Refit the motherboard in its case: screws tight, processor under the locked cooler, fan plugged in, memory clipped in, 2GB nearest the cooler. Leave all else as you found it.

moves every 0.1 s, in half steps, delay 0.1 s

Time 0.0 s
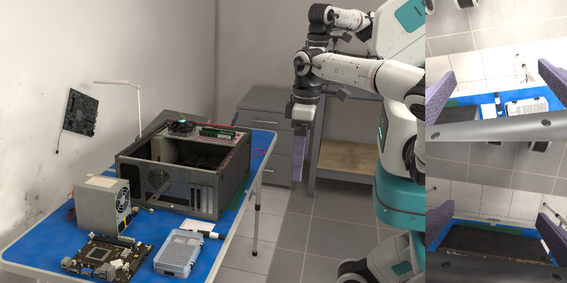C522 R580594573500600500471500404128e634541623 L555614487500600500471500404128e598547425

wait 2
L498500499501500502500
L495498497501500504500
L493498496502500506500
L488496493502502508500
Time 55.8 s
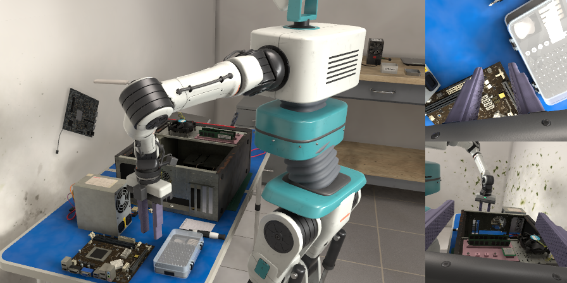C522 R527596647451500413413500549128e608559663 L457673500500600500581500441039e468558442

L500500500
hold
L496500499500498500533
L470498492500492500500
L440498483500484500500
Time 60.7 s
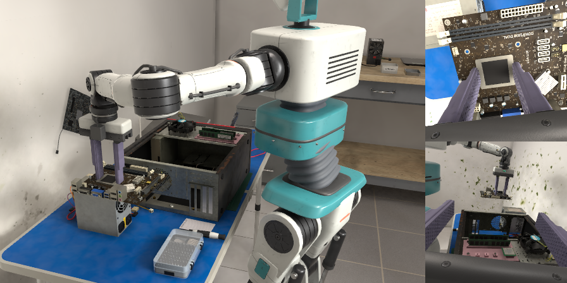C522 R527596647451500413413500549128e608559663 L432629502499600500595501468050e473552437

L569496604499502498500
L569496604
L567496605e441524574
L564498606e441518589
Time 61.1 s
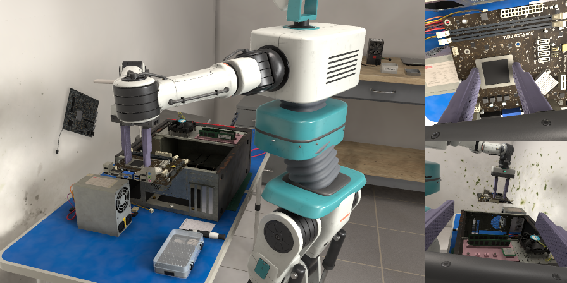C522 R526596647451500413413500549128e608559663 L448629525499600500594501467050e462558448

L558498610e444524605
L553500612e451528615
L545502614e461522620
L541502615
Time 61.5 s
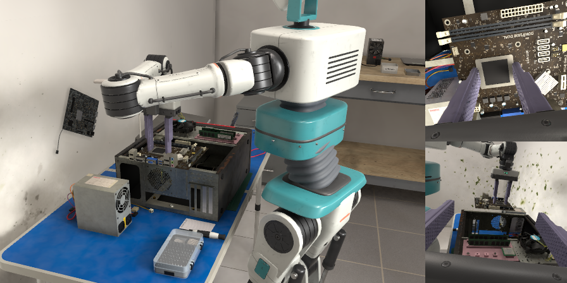C522 R526596647451500413413500549128e608559663 L460629549499600499594500467050e450563471

L541510615
L537526608
L525562576
L514596540
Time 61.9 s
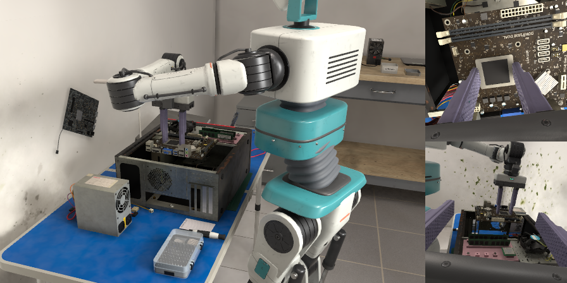C522 R527596648451500413413500549128e608559663 L468634573499600499594500467050e446568499

L506616513
L499618498
L492606480
L488588468
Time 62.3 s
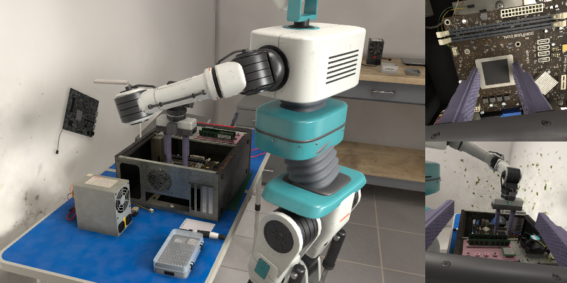C522 R526596647451500413413500549128e608559663 L469659576499600500594501467050e449579504

L489564472
L495544483
L498532494
L501528498
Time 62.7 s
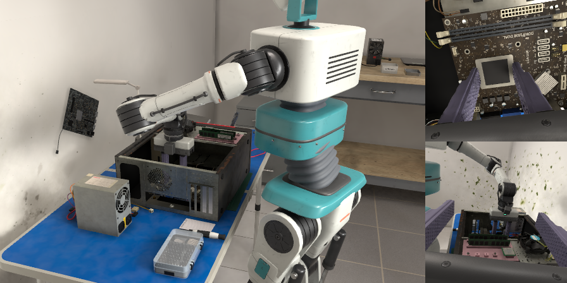C522 R526596647451500413413500549128e608559663 L467672571499600500594501467050e451585500

L500516500
hold
hold
hold
hold
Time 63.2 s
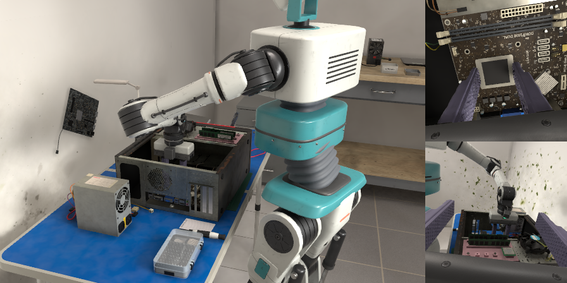C522 R526596647451500413413500549128e608559663 L467675571499600500594501467050e452587500

L501498498
L501500496497500497500
L501502496
L502502499
L502504499
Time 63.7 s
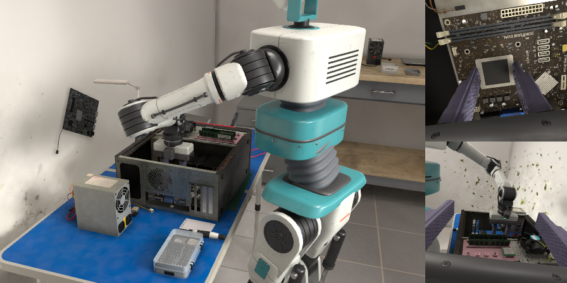C522 R526596647451500413413500549128e608559663 L467676570501600499594499467050e452587500

L500506500
L500504500
L500502500
L500502500
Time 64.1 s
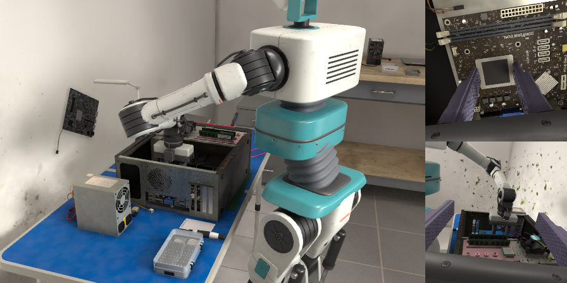C522 R526596647451500413413500549128e608559663 L467677570501600499594499467050e452587501

L500504500
L500504500
L502502499
L502502499
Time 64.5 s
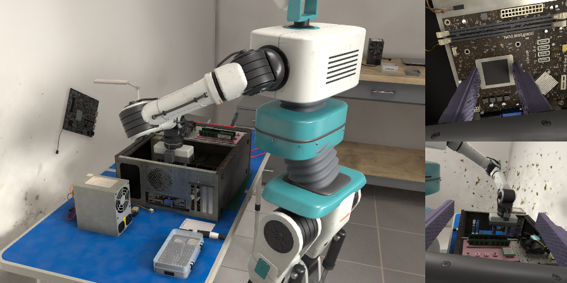C522 R527596647451500413413500549128e608559663 L467678570500600499594500467050e453588501

hold
hold
hold
hold
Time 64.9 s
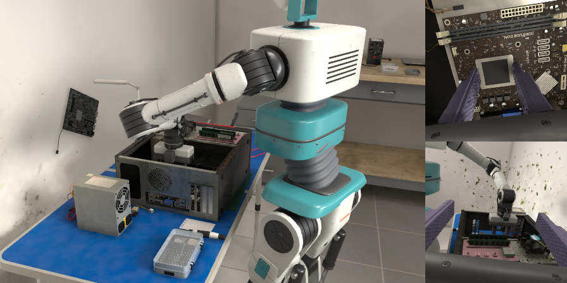C522 R527596647451500413413500549128e608559663 L467678570500600499594500467050e453588501

hold
hold
hold
hold
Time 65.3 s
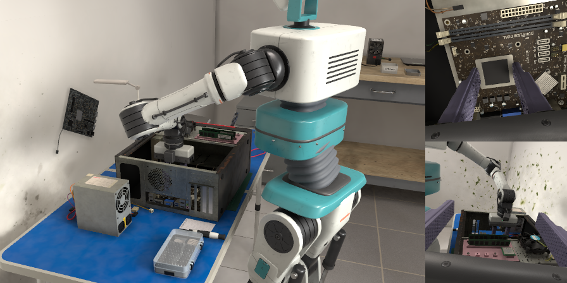C522 R527596647451500413413500549128e608559663 L467678570500600499594500467050e453588501

hold
hold
L500496500
L500492500
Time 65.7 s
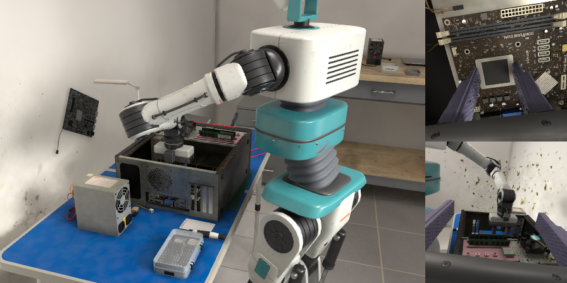C522 R527596647451500413413500549128e608559663 L467678570500600499594500467050e453588501

L500490500
L500490500
L500494500500498500500
L500500500
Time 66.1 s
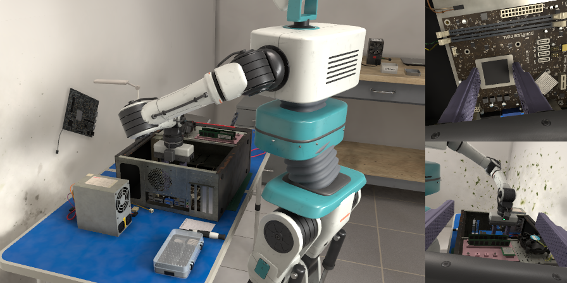C522 R527596647451500413413500549128e608559663 L467677570500600499594499467050e452587501

L500504500
L500504500
L500504500
L500504500
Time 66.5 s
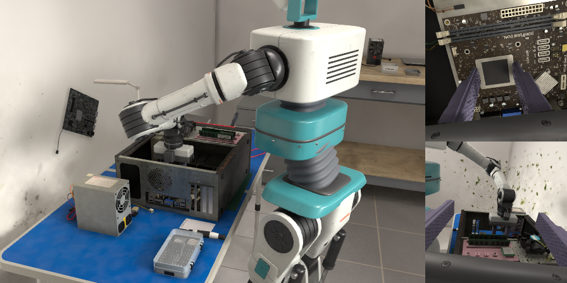C522 R526596647451500413413500549128e608559663 L467678570500600499595499468050e452588501

hold
hold
hold
hold
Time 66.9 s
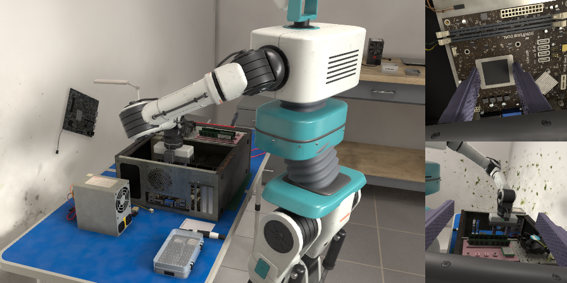C522 R527596647451500413413500549128e608559663 L467678570500600499595500468050e453588501

hold
hold
hold
hold
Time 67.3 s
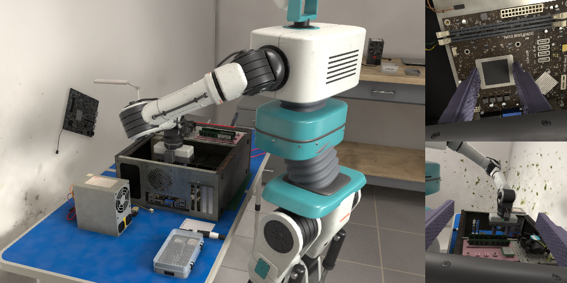C522 R527596647451500413413500549128e608559663 L467678570500600499595500468050e453588501

L502496499
L502492499
L501490502
L499490502500502500500
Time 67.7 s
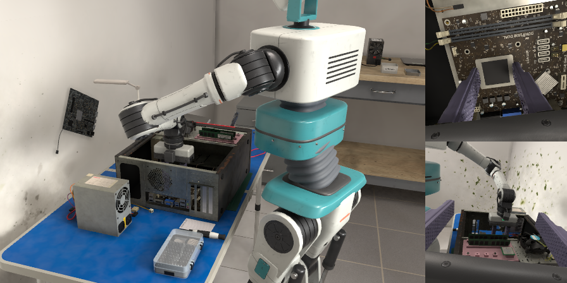C522 R526596647451500413413500549128e608559663 L467678570500600499595500468050e452588500

hold
L500500500
L500504500499500498500
L502504499
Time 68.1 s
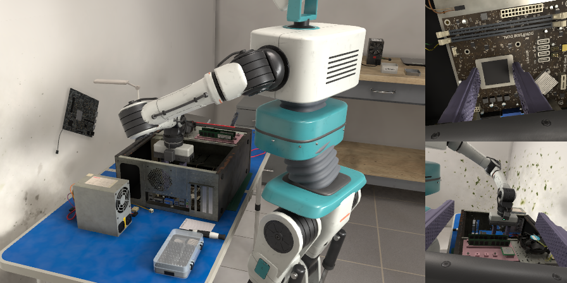C522 R526596647451500413413500549128e608559663 L467677570500600499594500467050e452587501

L502504499
hold
L500502500
hold
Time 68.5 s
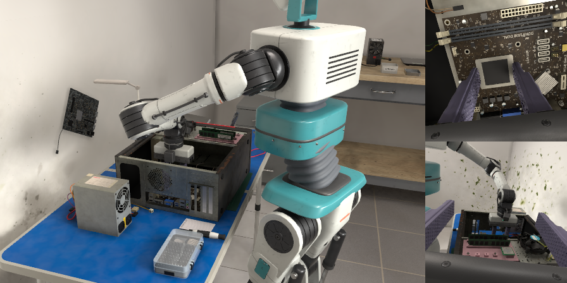C522 R527596647451500413413500549128e608559663 L467678570500600499594500467050e453588501

hold
hold
L500498500
hold
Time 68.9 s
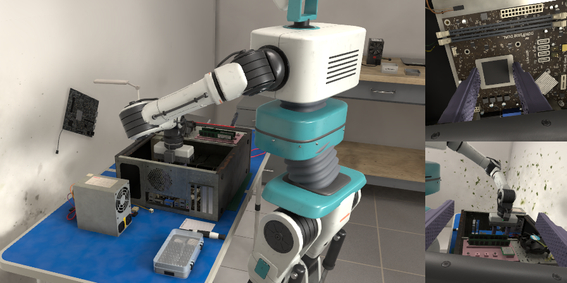C522 R527596647451500413413500549128e608559663 L467678570500600499594500467050e453588501

hold
hold
L500500500500500500510
L500500500500500500508
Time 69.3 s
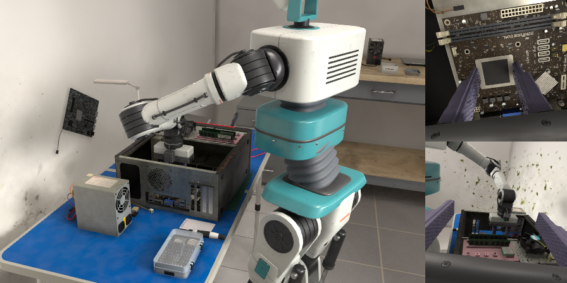C522 R527596647451500413413500549128e608559663 L467678570500600499594500467050e453588501

hold
hold
hold
hold
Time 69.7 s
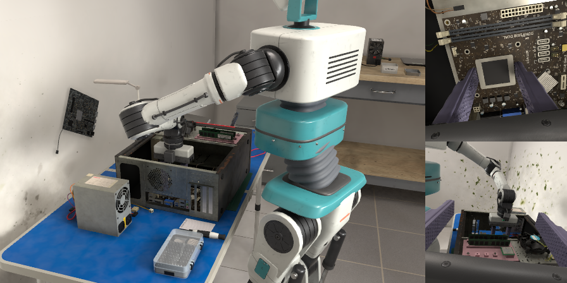C522 R527596647451500413413500549128e608559663 L467678570500600499594500467058e453588501

hold
hold
L502480501
L506460505
L517450516
